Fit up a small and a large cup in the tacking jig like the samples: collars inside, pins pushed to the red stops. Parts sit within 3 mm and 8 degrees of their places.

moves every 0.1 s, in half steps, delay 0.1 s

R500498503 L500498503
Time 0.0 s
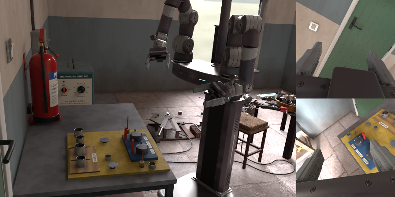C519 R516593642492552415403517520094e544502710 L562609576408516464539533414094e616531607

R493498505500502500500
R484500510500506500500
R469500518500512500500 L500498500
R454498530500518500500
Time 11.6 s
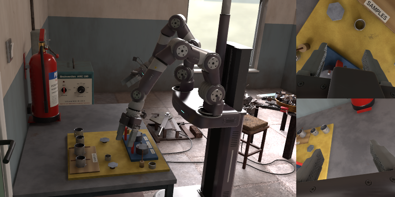C519 R472633695424552461464517592094e545542709 L481671572477594476432502573071e538561600

L466528425496466505497
L468528429496468505500
L470528436496472505500
L477528452496480505500
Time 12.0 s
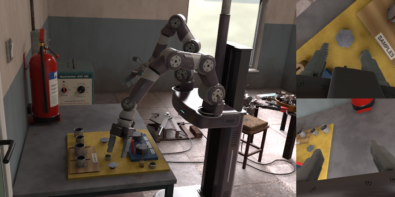C519 R472633695424552461464517592094e545542709 L474677557482593469417502555068e530571593

L486524470497488503500
L495514488
hold
L500498500
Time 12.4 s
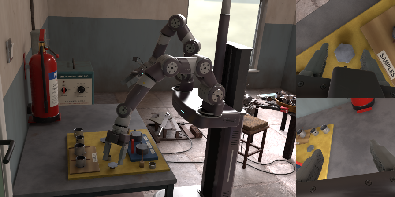C519 R472633695424552461464517592094e545542709 L472682551483593466413502548068e526578590

hold
hold
L501502498499500502500
L501506498
L500508497499500502500
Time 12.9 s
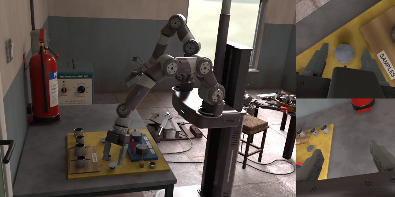C519 R472633695424552461464517592094e545542709 L471682551482592466413501549068e526578590

L500510497
L500510497
L500508497
hold
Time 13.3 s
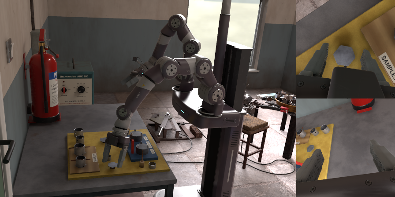C519 R472633695424552461464517592094e545542709 L471685551482592465413501549068e526580589

hold
L502498501500500500470
hold
hold
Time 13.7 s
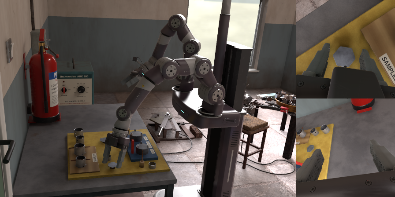C519 R472633695424552461464517592094e545542709 L471685550482592465413501549047e525581589

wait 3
L503498500500500500490
L503496500
L502478501
L503454503
L508426506500502500500
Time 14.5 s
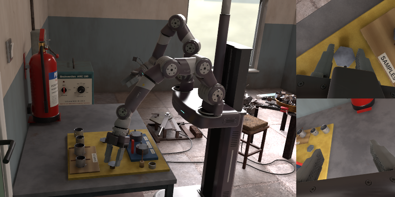C519 R472633695424552461464517592094e545542709 L471682550482592465413501549046e526580589

L512406510500504500500
L514394514500504500500
L517394517500504500500
L528400529501506498500
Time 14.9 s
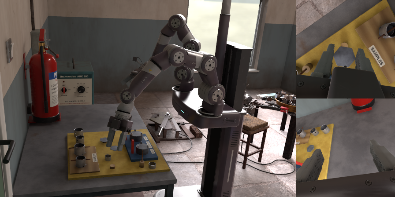C519 R472633695424552461464517592094e545542709 L473663553480592466414501551046e533567592

L541414542501510498500
L558444559501516498500
L572474570501520498500
L578496575501520498500
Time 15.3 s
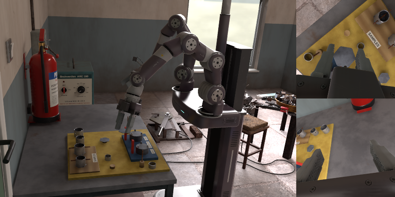C519 R472633695424552461464517592094e545542709 L483648563477592468419501559046e546553599

L576514574501520498500e558476533
L566544565501518498500e529490521
L553572552501514498500e498510512
Re502502501 L536588538501510498500e481532505
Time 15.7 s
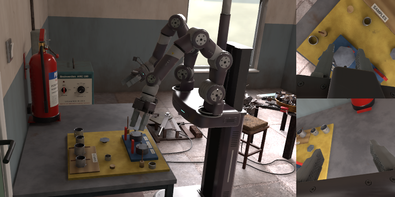C519 R472633695424552461464517592094e544542709 L497653577473592471428501569046e558548606

L524588525500506500500
L514570514500504500500e483546499
L508548506
L504524501
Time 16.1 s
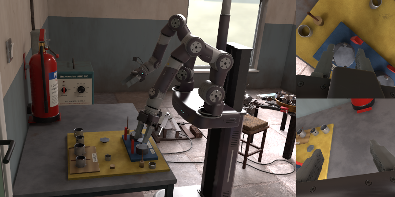C519 R472633695424552461464517592094e545542709 L501670582473592472431501572046e554557606

hold
hold
L502498501
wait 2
L501502498
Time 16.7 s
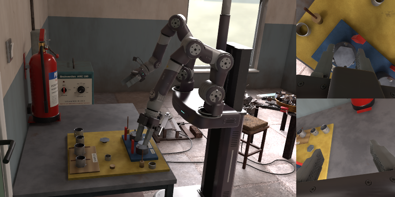C519 R472633695424552461464517592094e545542709 L502672582473592472431501572046e553560606

L501508498502500501500
L502510501
L502510501
L503510500
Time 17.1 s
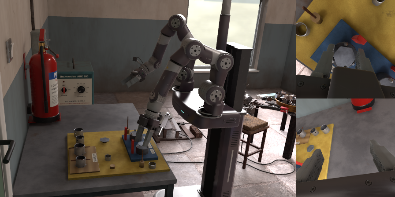C519 R472633695424552461464517592094e545542709 L502674582472592473431500572046e553561606

L501508498500500500510
hold
L502500501
hold
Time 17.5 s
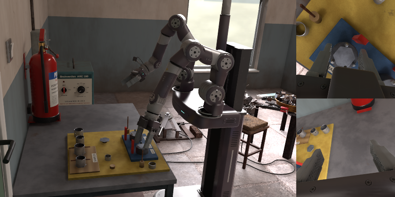C519 R472633695424552461464517592094e545542709 L502675582472592473431500572056e553563606

hold
hold
L499480502
L493458505500498500500
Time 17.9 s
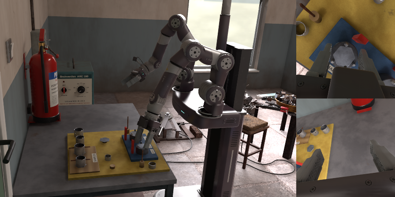C519 R472633695424552461464517592094e545542709 L502675582472592473431501572056e553563606

L476446516500494500500
L453446531499492502505
L433462546497488500500
L418480554497484500510
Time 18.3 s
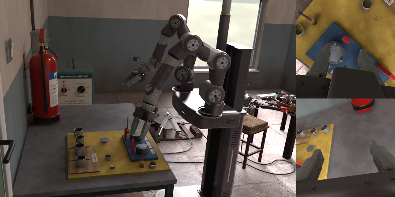C519 R472633695424552461464517592094e545542709 L494664587473592471428501569061e551555608

L416494557497484503500
L416498557497484503504
L416498557497484503500
L416502557497484503503
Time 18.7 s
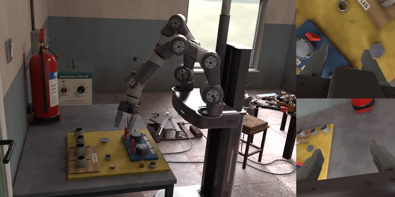C519 R472633695424552461464517592094e545542709 L476663599477591465420502559070e539559615

L418518554498486506500
L426538548498488506500
L445560535499490504500
L463572519500494503500
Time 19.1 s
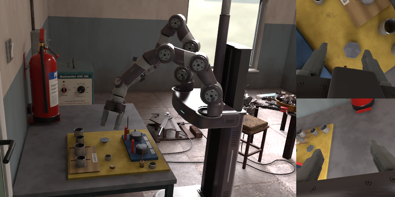C519 R472633695424552461464517592094e545542709 L459669610479589460414502550073e526570623

L478562505500498503500
L488542495
L495522493500500503500
hold
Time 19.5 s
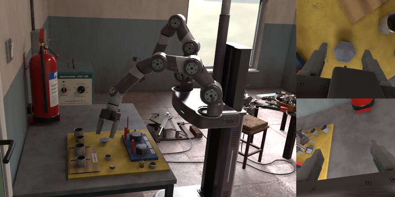C519 R472633695424552461464517592094e545542709 L455681611479589460412502548073e518582625

hold
hold
L501500498
L501504498
L500508497
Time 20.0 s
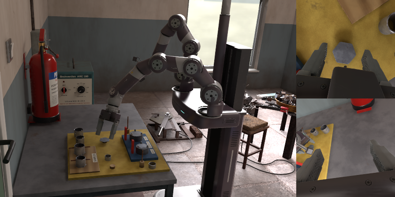C519 R472633695424552461464517592094e545542709 L455681611479589460412501548073e518583625

L501508496
L501506496
L501506496
L498508496
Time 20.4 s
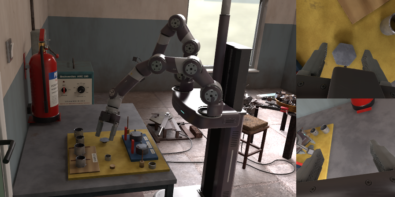C519 R472633695424552461464517592094e545542709 L454683610479589460412501548073e517585625

L498508496
L500504497
L501500498
hold
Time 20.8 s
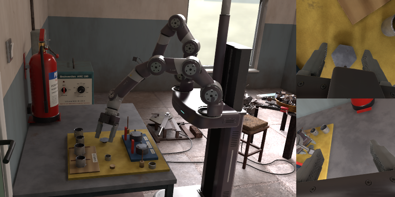C519 R472633695424552461464517592094e545542709 L454685609479589460412501548073e517586624

L501498498500502500471
hold
L501498498500500500500
hold
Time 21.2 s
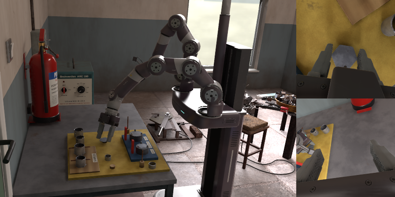C519 R472633695424552461464517592094e545542709 L454685609479589460413501549052e517586624

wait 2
L504478498
L506454499
L514428502500502500500
L526412503500506500500
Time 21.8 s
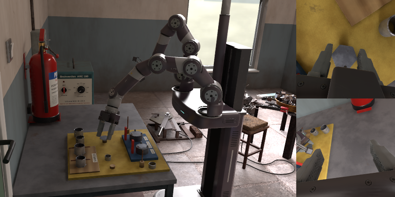C519 R472633695424552461464517592094e545542709 L454679609478589460413501549052e520580624

L545410506500508500500
L563420508498512499500e561418496
L582446511500516497500e568428497
L596474512500520497500e572442495
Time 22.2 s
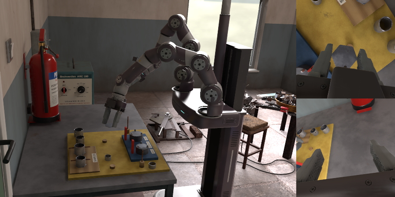C519 R472633695424552461464517592094e544541709 L462663611475589461416500555052e529567623

L605496514500522497500e575458495
L603510513501522498500e568470497
L589534512501518498500e546490501
Re503502500 L570554509501514498500e523514504
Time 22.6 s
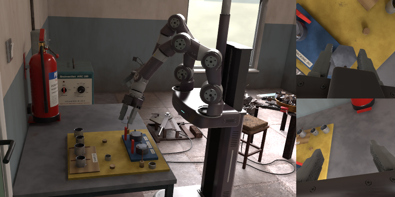C519 R472633695424552461464517592094e544541709 L483661614470589466426501567052e545557623

L543556507
L520544504501504498500
L507522501
L504506498
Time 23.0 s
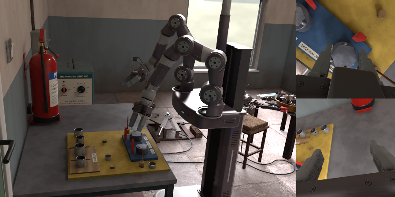C519 R472633695424552461464517592094e544542709 L493671616468589468431501572052e547561624

hold
hold
L503500500
L503504500
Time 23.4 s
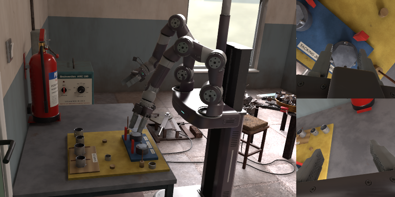C519 R472633695424552461464517592094e544542709 L493672616468589469431501572052e547561623

L501508498
L501510498
L501510498
L503510500499500502510
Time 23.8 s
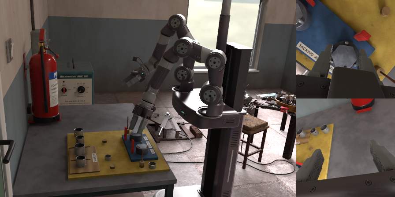C519 R472633695424552461464517592094e544542709 L493674616468589469431501572052e546563624

L503508500500500500509
L500502500500500500500
hold
hold
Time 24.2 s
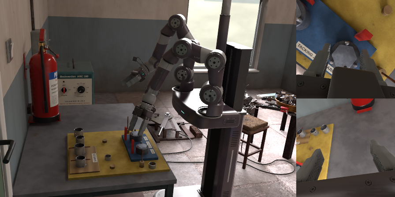C519 R472633695424552461464517592094e544542709 L493675616468589468431501572061e546564624

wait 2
L501480498
L498460493
L488444474
L473442454499500502497
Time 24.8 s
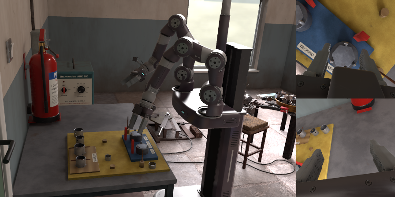C519 R472633695424552461464517592094e544542709 L493671615468589468431501572061e547561623

L460456433
L453478419496498502496
L448490412
L446496411497500503497
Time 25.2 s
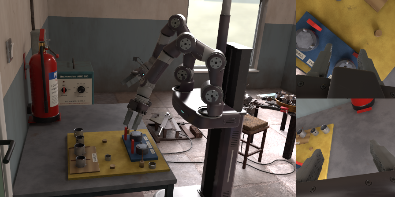C519 R472633695424552461464517592094e544542709 L485663602468589468431501572054e546556617

L448500410496500505500
L448504412
L451520418
L456542427497500503500
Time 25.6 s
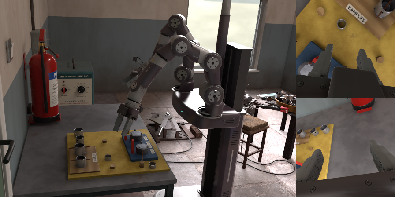C519 R472633695424552461464517592094e544542709 L474663583466588467431501572051e539559608

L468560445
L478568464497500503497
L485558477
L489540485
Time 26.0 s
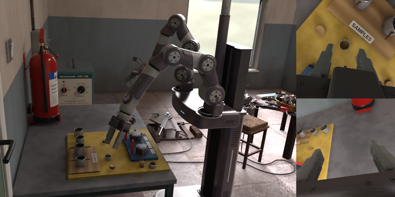C519 R472633695424552461464517592094e544542709 L467675571466587466431501572048e530570601

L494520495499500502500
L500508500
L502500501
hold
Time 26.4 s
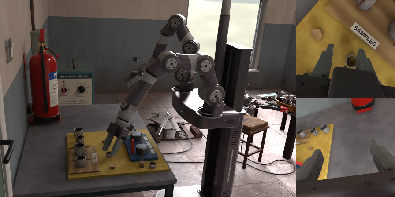C519 R472633695424552461464517592094e544542709 L465681569465587465431501572048e528576600

hold
L503488515500504500500
L504478532500510500500
L505482551500518500500
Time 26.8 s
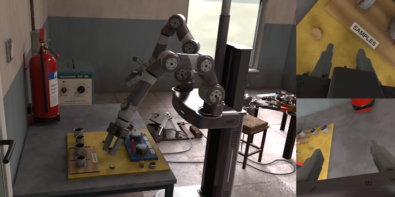C519 R472633695424552461464517592094e544542709 L465679571464587466432501574048e529574601

L507498560500522500500
L506510552500518500500
L505518535500512500500
L504512517
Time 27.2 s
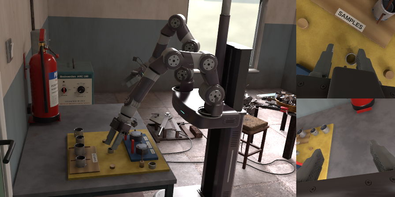C519 R472633695424552461464517592094e544542709 L466679581460587470442501581048e531574605

L502504504
hold
hold
L504498514500502500500
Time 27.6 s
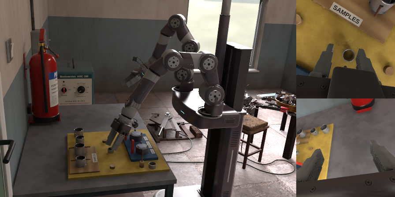C519 R472633695424552461464517592094e544542709 L466681583460587471444501583048e532575606

L505498522
L504496517
hold
hold
